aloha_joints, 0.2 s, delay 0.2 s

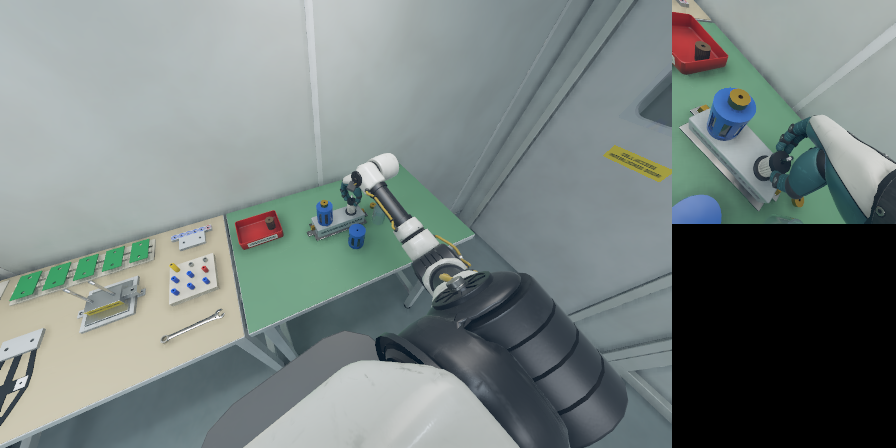R joints 18 35 89 38 -71 -6, 523 -433 116, 0 0 -100, 100 9 0, 30, tips 14 24 124, 24 67 125, 7 71 126, -10 43 55, -22 42 50. Torso joints 453. Base. Head -34 50. Camera 55 -47 701, 53 -36 -77, -56 -83 0
[0.318, 0.617, 1.560, 0.669, -1.235, -0.099, 0.32, 0.014, 0.024, 0.124, 0.024, 0.067, 0.125, 0.007, 0.071, 0.126, -0.010, 0.043, 0.055, -0.022, 0.042, 0.050, 0.453, 0.000, 0.000, 0.000, -0.597, 0.874]

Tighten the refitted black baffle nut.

[0.318, 0.616, 1.560, 0.667, -1.237, -0.097, 0.43, 0.015, 0.019, 0.125, 0.024, 0.075, 0.126, 0.006, 0.074, 0.126, -0.010, 0.039, 0.062, -0.021, 0.040, 0.055, 0.453, 0.000, 0.000, 0.000, -0.597, 0.874]
